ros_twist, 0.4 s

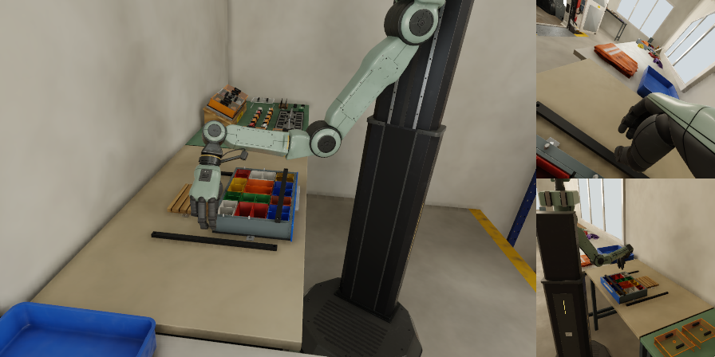R 560 -329 87, 0 1 -100, 88 48 0, 23, tips 19 35 148, 31 77 150, 8 78 150, -13 48 79. Base. Camera 1176 304 653, -74 -52 -43, -59 81 4

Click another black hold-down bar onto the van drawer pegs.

twist: {linear: {x: -0.004, y: 0.001, z: -0.126}, angular: {x: -0.01, y: 0.00, z: 0.01}}
gripper: {position: 0.032}
thumb: {thumb_x: 0.000, thumb_y: -0.006, thumb_z: 0.001}
index: {index_x: 0.000, index_y: 0.005, index_z: 0.000}
middle: {middle_x: 0.000, middle_y: 0.005, middle_z: 0.000}
ring: {ring_x: 0.000, ring_y: 0.000, ring_z: 0.000}
cmd_vel: {linear: {x: 0.000, y: 0.000}, angular: {z: 0.000}}
